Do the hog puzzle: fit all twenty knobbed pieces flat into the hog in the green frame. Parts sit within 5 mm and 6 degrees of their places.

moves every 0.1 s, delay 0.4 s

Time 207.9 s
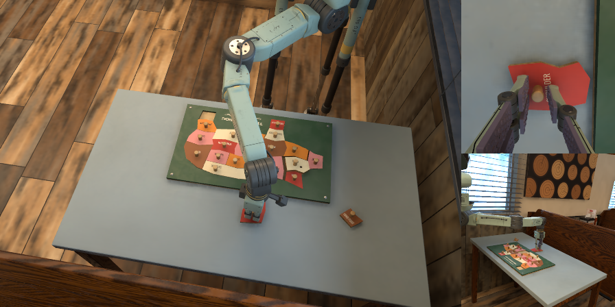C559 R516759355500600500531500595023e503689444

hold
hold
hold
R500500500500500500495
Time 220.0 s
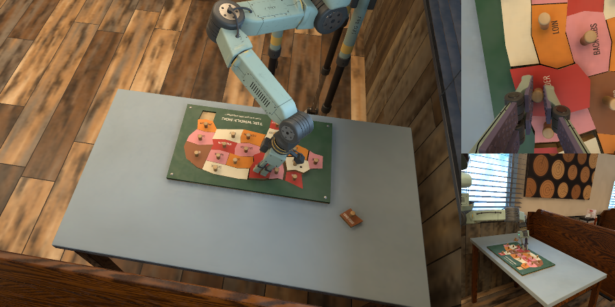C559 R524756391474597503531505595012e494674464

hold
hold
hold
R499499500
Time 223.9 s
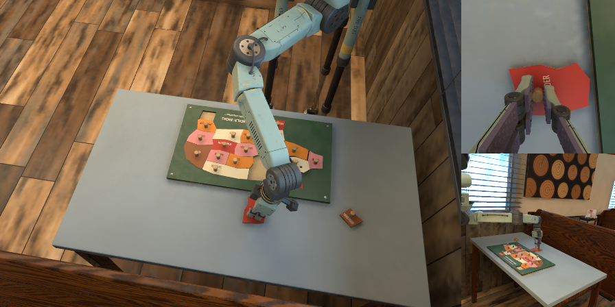C559 R518759355479598504532503595012e509683439

hold
R500500500500500500516
hold
hold
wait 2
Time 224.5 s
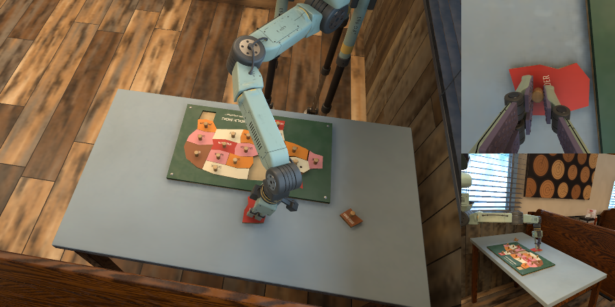C559 R518759355479598504532503595012e509683439

hold
R500483501
R502467503
R508468511
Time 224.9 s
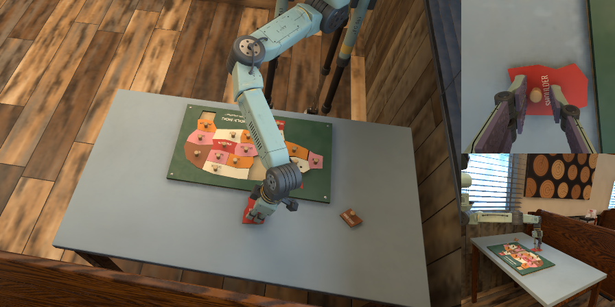C559 R518759355479598504532503595028e509683439

R515482520499500499500
R523492532498501497500
R530496541496501496500
R537498548495501495500
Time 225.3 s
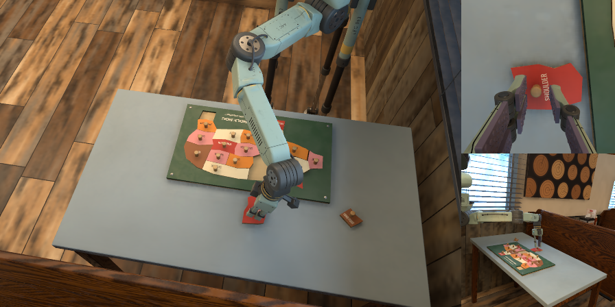C559 R519751356479598504532503595028e508678441

R539500551495501495500
R539502551495501494500
R537502549495501494500
R530503540495501494500
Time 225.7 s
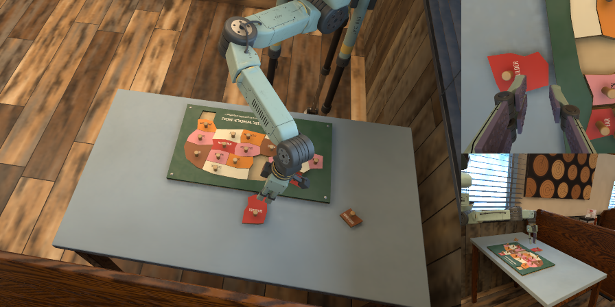C559 R529747370483598499532507594028e499673453

R524504532496500494500
R517505522495500494500
R511504514495500494500
R505503506
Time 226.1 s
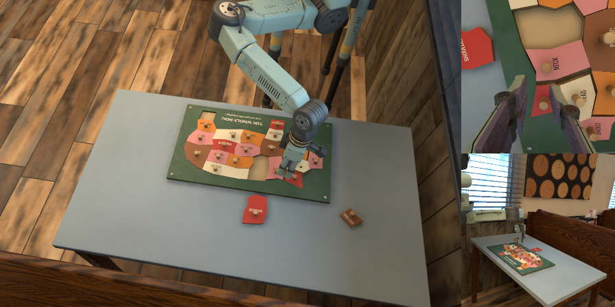C559 R544747389489599491534512593028e494671463

R502501502
hold
hold
R500508499
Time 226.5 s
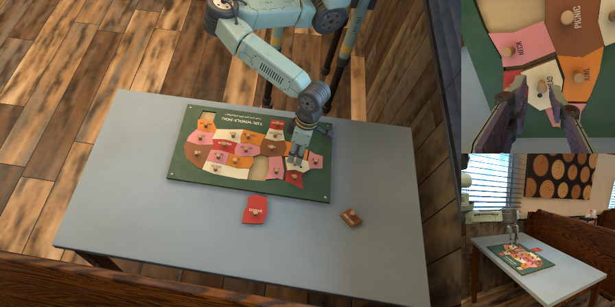C559 R552749399497599483535517592028e490674473

R501515498
R501517497e499514495
R500513498500500499495e499511498
R500508499e499505500
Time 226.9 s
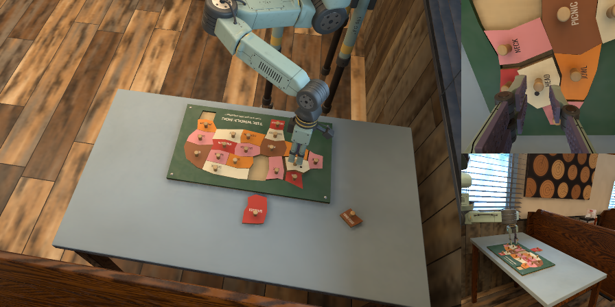C559 R552749399497599483535517592028e490674473

R500504499e501502498
hold
hold
hold
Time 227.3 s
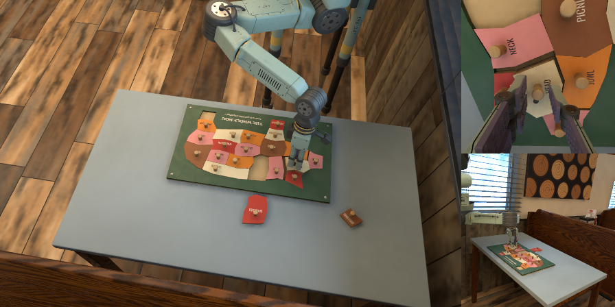C559 R552756398498599484535516592024e490678471

R500500501500500500485
hold
hold
hold
hold
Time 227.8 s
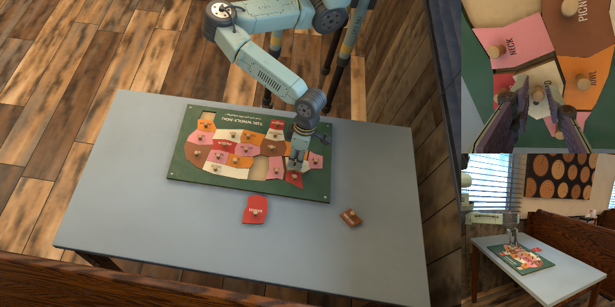C559 R552756398498599484535516592023e490679471

hold
R500500499500500500495
hold
R500500500
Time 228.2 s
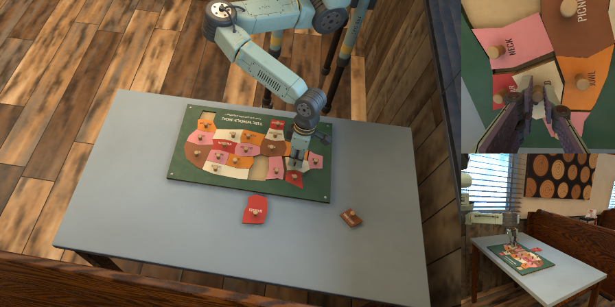C559 R552756398498599484535516592012e490679471

hold
hold
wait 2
R499496500502499500500
R499493499505499500500
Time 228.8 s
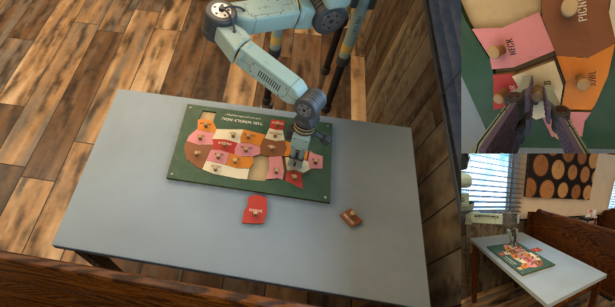C559 R552756398498599484535516592012e490679471

R500494499507499499500
R500497499509498499500
R499500499509498499500
R499501499508498500500
R499501500504499500500
hold
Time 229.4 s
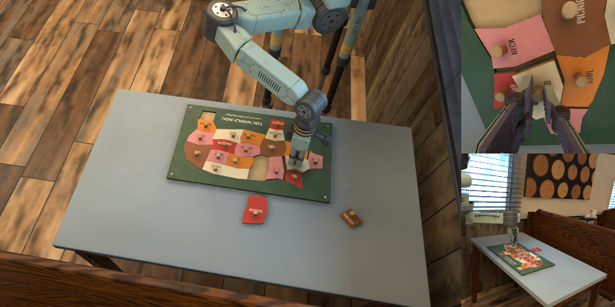C559 R552754398499600491534509594012e491677468

hold
hold
R500501499
R500503500
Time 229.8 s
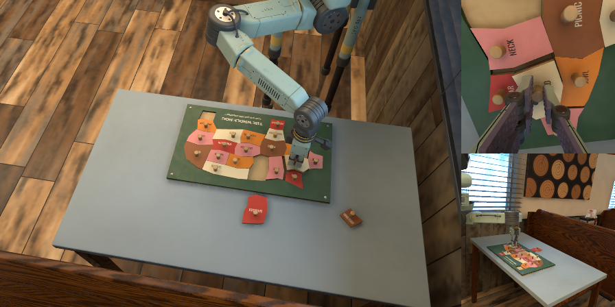C559 R551755398500600500532500595012e492678465

R500505500
R500506500
R501506500
R501505500500501500500
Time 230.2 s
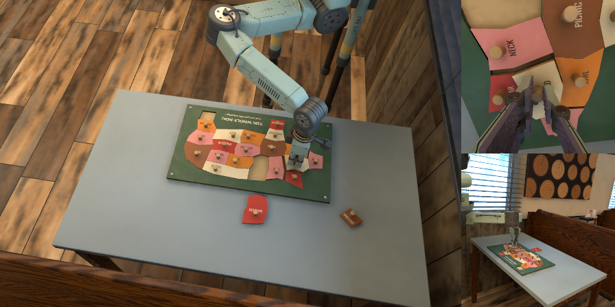C559 R551755398500600500532500595012e492678465

R501503500
hold
hold
R500501500500500500510
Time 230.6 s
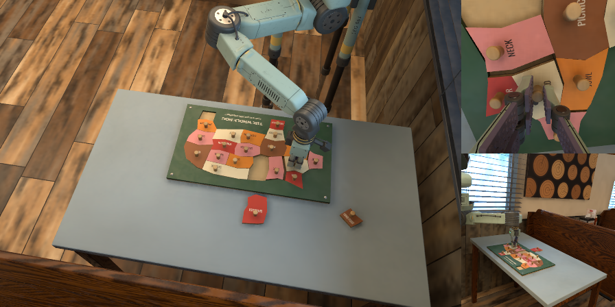C559 R552757398500600500532500595012e492679464

R500501500500500500509
hold
hold
hold
hold
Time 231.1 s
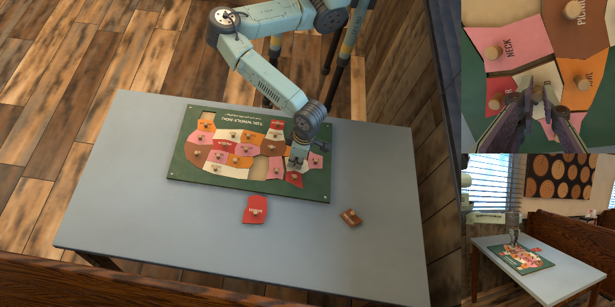C559 R552758398500600500533500595013e492679464

R499486500500500500507
R497474499
R488476494500501500500
R478488489
R470497486500502500500
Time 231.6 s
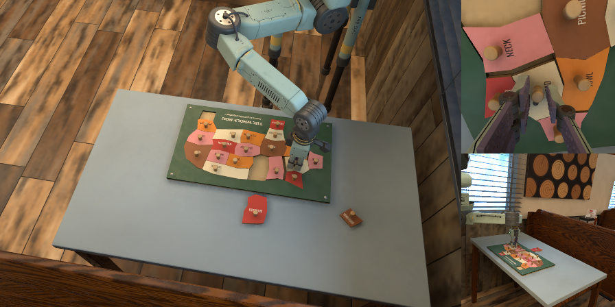C559 R552757398500600500533500595021e492678464

R469501486500502500500
R476503489
R484503492500501500500
R492502496
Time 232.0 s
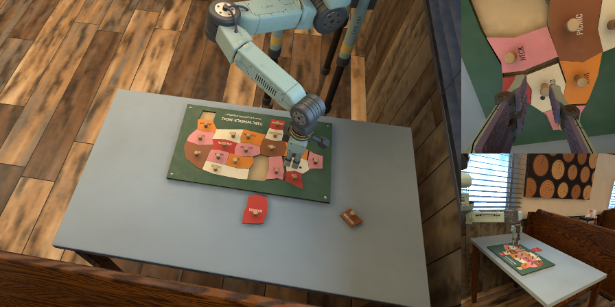C559 R545749395500600500534500594028e492675467

hold
hold
hold
R501508500
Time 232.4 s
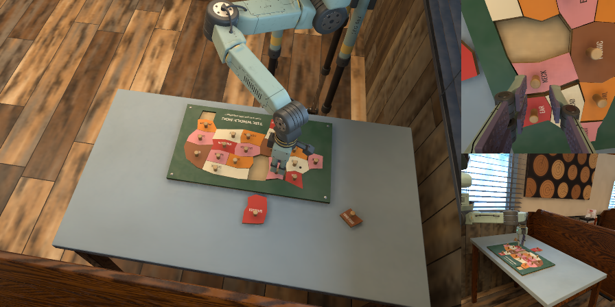C559 R536750390500600500536500593028e491677468

R501515500
R501517500
R500513500500500500495
R500508500
R500504500
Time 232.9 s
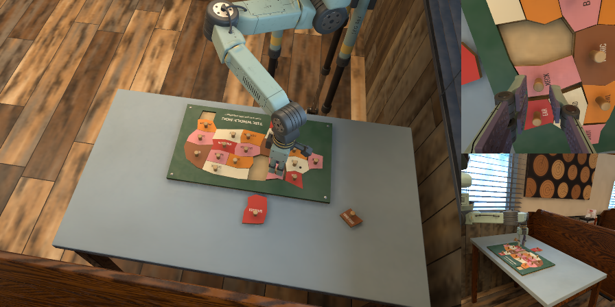C559 R536752390500600500536500593028e491678468

R500502500
hold
hold
R500500500500500500485
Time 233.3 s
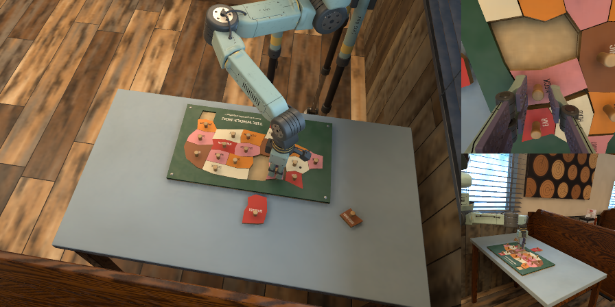C559 R536757390500600500536500593023e491680467

hold
hold
hold
hold
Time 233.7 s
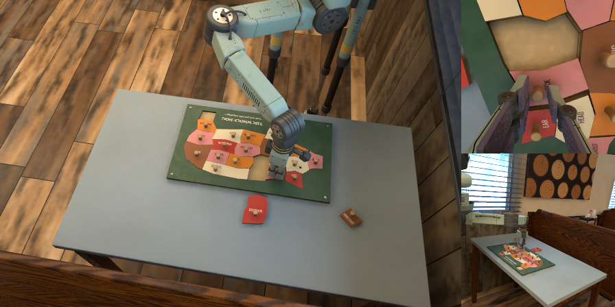C559 R536758390500600500536500593023e491680467

hold
R500500500500500500495
hold
hold
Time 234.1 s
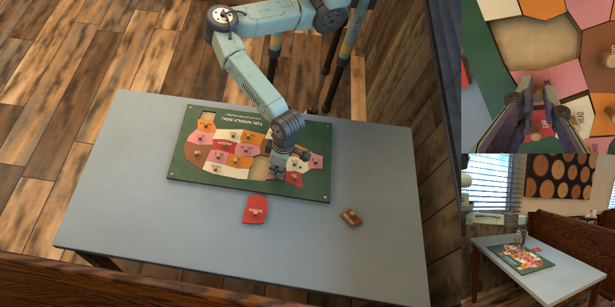C559 R536758390500600500536500593012e491680467

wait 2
R501500500
R503500499
R505500499500501500500
R505500499
R504500500
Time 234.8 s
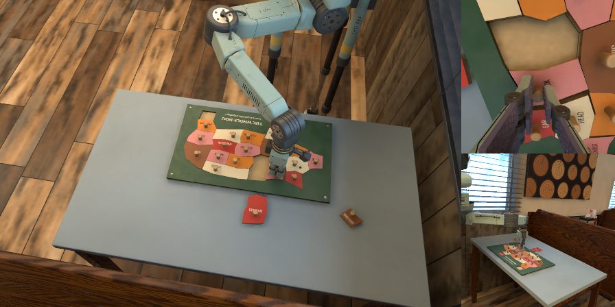C559 R536758390500600500536500593012e491680467

hold
hold
hold
R500500500500500500510
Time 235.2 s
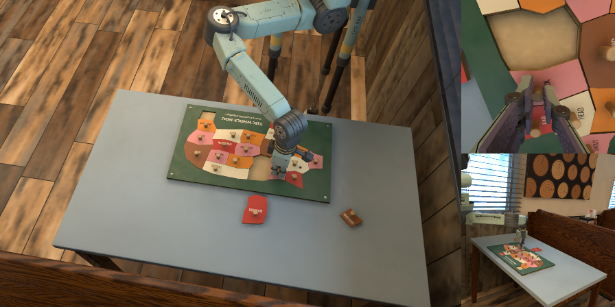C559 R538758390500600500537500593012e491680466

R500500500500500500509
hold
hold
hold
hold
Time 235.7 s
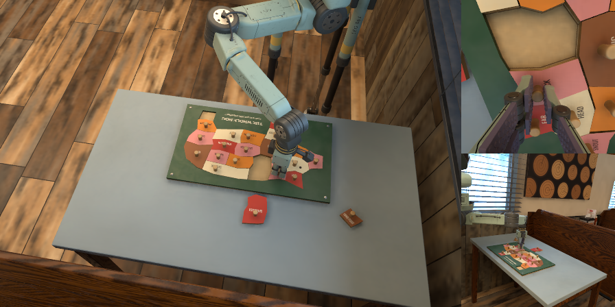C559 R538758390500600500537500593018e491680466

R500487499500500500507
R498475497
R493475488
R487486478
R480494465
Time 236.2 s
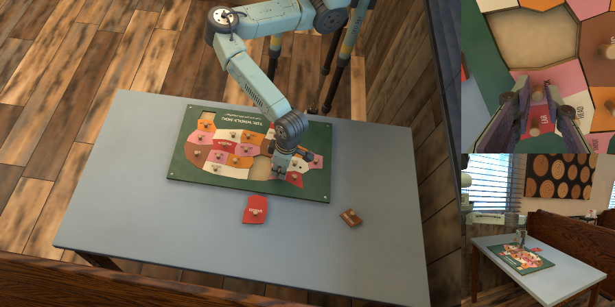C559 R538756390500600500537500593022e492679466

R475497457
R472500451
R472503451
R475505457499499501500
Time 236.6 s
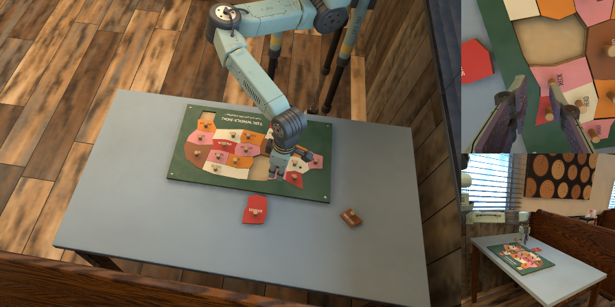C559 R533749381500600500537500593028e494677462

R479506465
R486507476
R492508486
R496505493
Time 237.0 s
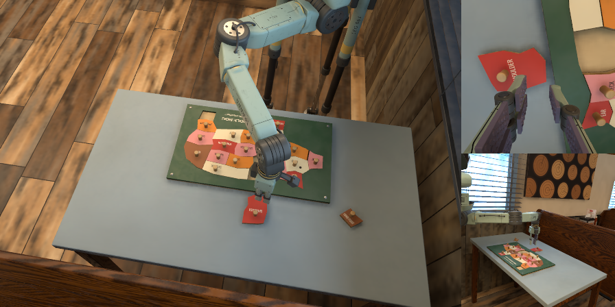C559 R523749364501600501537499593028e499680452

hold
hold
hold
R500508500
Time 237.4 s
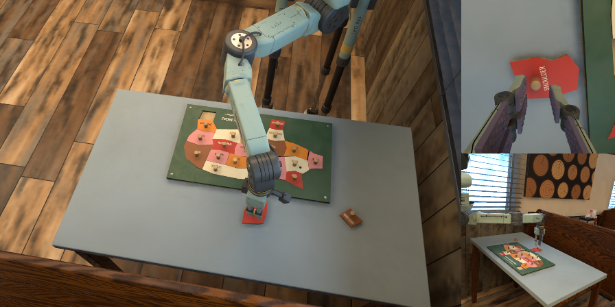C559 R517752355500600500536500593028e504683444

R501515500
R501517500
R501513500500500500495
R500508500
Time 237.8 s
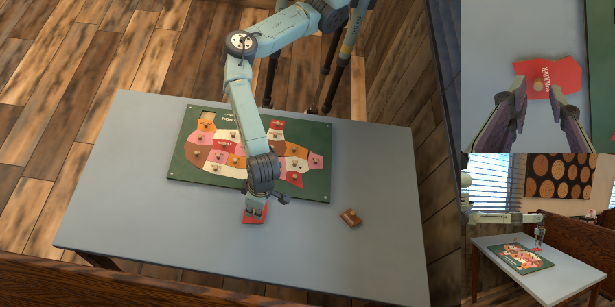C559 R517753354500600500536500593028e504684444

R500504500
R500502500
R500501500500500500485
hold
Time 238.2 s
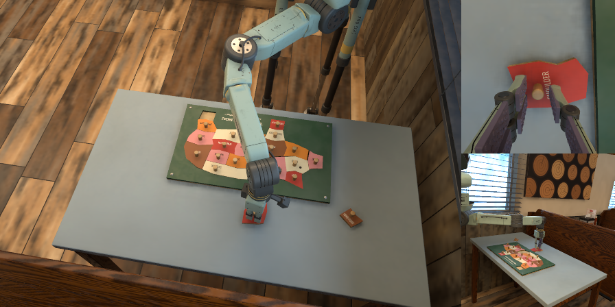C559 R518758355500600500536500593026e504686443

hold
hold
hold
R500500500500500500495
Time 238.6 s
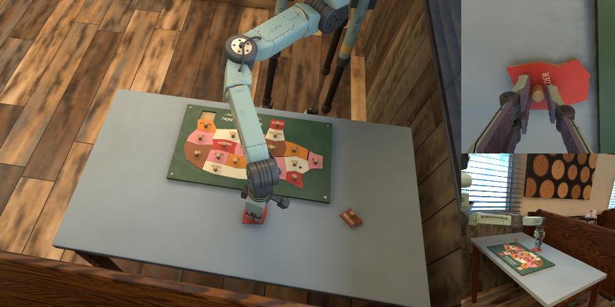C559 R517759354500600500536500593013e504687443

hold
hold
R500484501
R500470503
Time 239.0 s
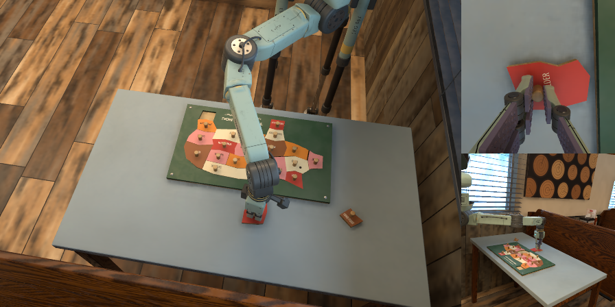C559 R517759354500600500536500593012e504687443

R502469513
R504478525
R505487539
R507492549501499499500
R508496555
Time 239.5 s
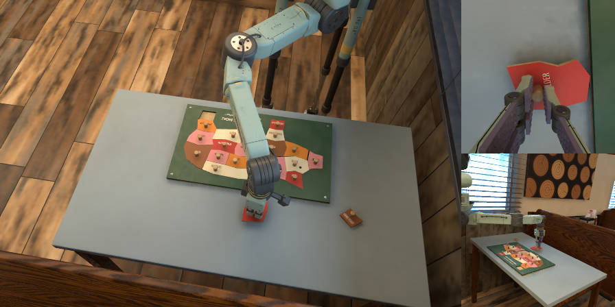C559 R518751355500600500536501593012e503682446

R508499555e480496544
R506501545
R505502532
R503507519
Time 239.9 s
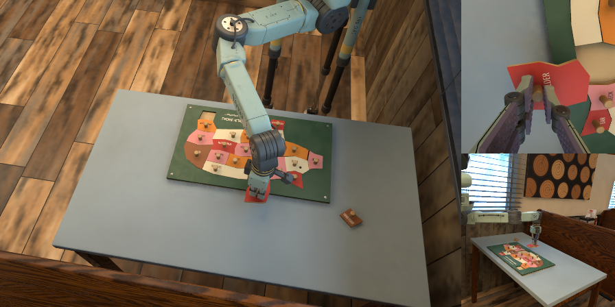C559 R520746373499600499535501594012e494677462

R502512509
R501518503
R500520500
R500515500
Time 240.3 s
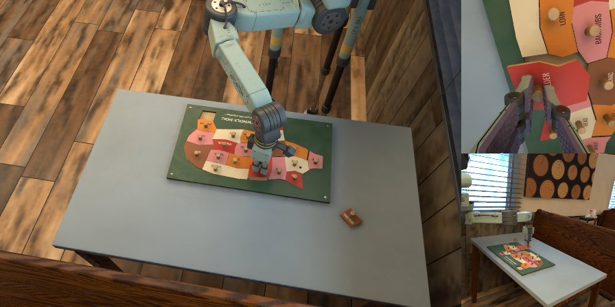C559 R523747390500600500535500594012e489676474

hold
hold
hold
hold
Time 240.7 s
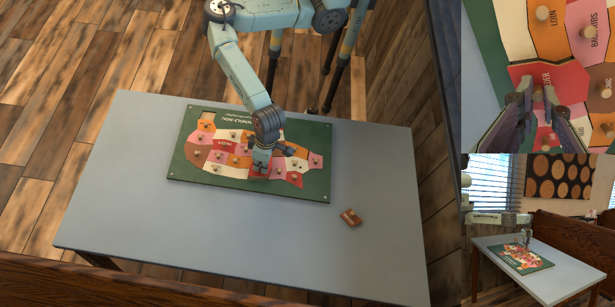C559 R523754391500600501535499594012e489680473

hold
R500502500
R500505500
R500506500
R500506500
R500506500500499500500
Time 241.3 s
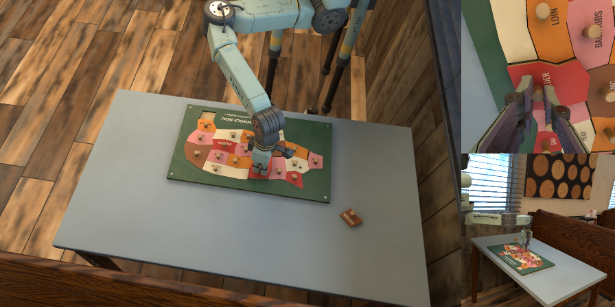C559 R523754391500600500535500594012e489680473

R500504500
hold
hold
R500500500500500500510
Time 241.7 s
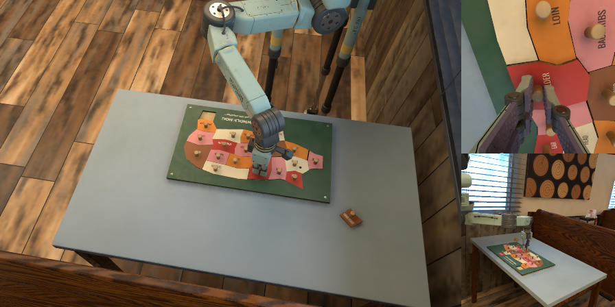C559 R523757391500600500535500594012e489681473

R500500500500500500509
hold
hold
hold
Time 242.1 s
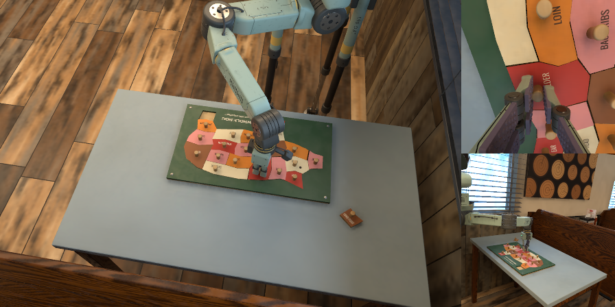C559 R523758391500600500534500594012e489681473

hold
R501487499500500500507
R503475498
R511475494
R521486489
